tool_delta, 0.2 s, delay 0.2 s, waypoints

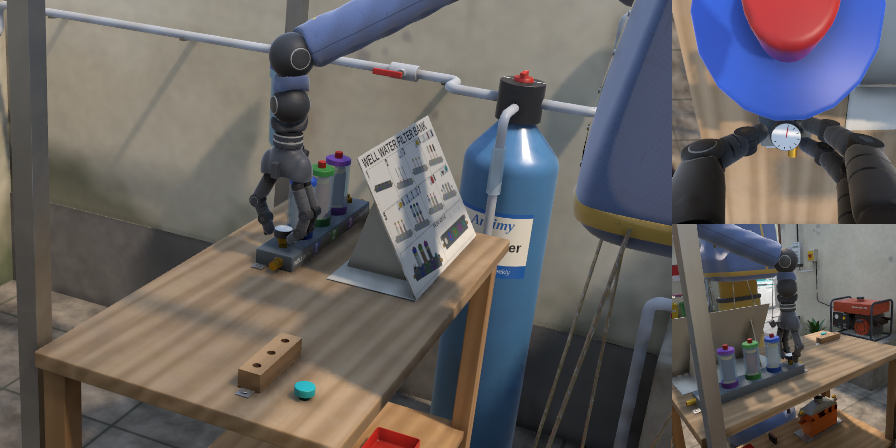R -51 724 1891, 0 100 0, 88 0 -48, 42, tips 0 -33 177, 15 31 178, -15 31 178. Base. Camera 798, 3 35 94, 100 -8 0

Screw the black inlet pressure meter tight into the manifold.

R498500500500500414490t500506500i500495500m500494500 B500500500
